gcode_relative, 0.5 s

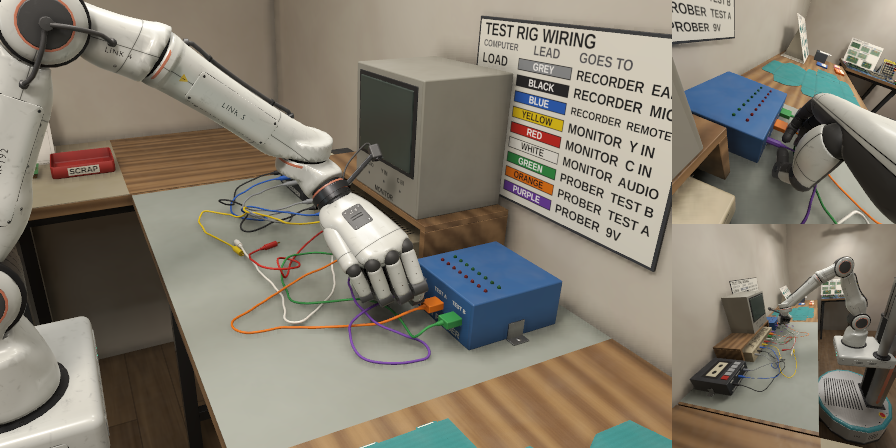R 657 -116 31, 34 -12 -93, -1 -99 12, 3, tips 24 49 154, 25 85 156, 9 62 105, -14 57 94, -31 56 84. Base. Camera 213 -801 519, 39 83 -40, 91 -42 0

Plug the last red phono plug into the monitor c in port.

G91 G1 X-24.0 Y29.3 Z34.6 A0.4 B-0.2 C1.5 S5.8
M100 (thumb) -0.1 -1.5 -0.4
M100 (index) 0.1 1.0 0.1
